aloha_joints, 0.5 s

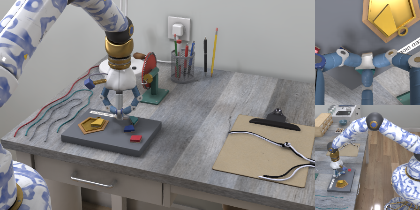R joints 9 53 4 77 -4 50 -22, 621 -61 804, 0 1 -100, 95 30 1, 18, tips 0 -18 133, 15 9 133, -14 8 132. Torso joints 503. Base. Camera -585 -537 1483, 86 26 -45, 30 -95 1
[0.157, 0.931, 0.072, 1.339, -0.063, 0.870, -0.382, 0.13, 0.000, -0.018, 0.133, 0.015, 0.009, 0.133, -0.014, 0.008, 0.132, 0.503, 0.000, 0.000, 0.000]

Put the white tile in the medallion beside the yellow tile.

[-0.078, 0.867, -0.125, 1.486, 0.146, 0.793, 0.430, 0.02, 0.000, -0.016, 0.131, 0.013, 0.005, 0.130, -0.012, 0.006, 0.131, 0.503, 0.000, 0.000, 0.000]
